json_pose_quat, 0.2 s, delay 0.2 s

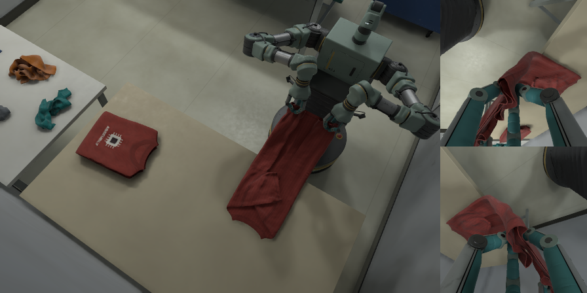R 450 -77 249, 24 15 -96, -52 85 0, 3, tips 0 -8 145, 10 6 146, -7 2 145. L 444 94 249, 24 -14 -96, 50 86 1, 3, tips 0 9 145, 10 -5 146, -8 -4 145. Base. Camera 1334 73 1506, -38 -23 -90, -56 83 2
{"right": {"position": [0.450, -0.077, 0.249], "rotation": [0.135, -0.269, 0.953, 0.039], "gripper": 0.003, "thumb": [0.000, -0.008, 0.145], "index": [0.010, 0.006, 0.146], "middle": [-0.007, 0.002, 0.145]}, "left": {"position": [0.444, 0.094, 0.249], "rotation": [0.137, 0.258, 0.956, -0.034], "gripper": 0.003, "thumb": [0.000, 0.009, 0.145], "index": [0.010, -0.005, 0.146], "middle": [-0.008, -0.004, 0.145]}, "base": [0.000, 0.000, 0.000]}

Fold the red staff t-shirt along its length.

{"right": {"position": [0.486, -0.078, 0.254], "rotation": [0.080, -0.268, 0.959, 0.052], "gripper": 0.002, "thumb": [0.000, 0.005, 0.137], "index": [-0.010, -0.006, 0.133], "middle": [0.010, -0.006, 0.133]}, "left": {"position": [0.479, 0.094, 0.254], "rotation": [0.078, 0.256, 0.962, -0.050], "gripper": 0.002, "thumb": [0.000, -0.004, 0.138], "index": [-0.009, 0.006, 0.133], "middle": [0.010, 0.006, 0.134]}}
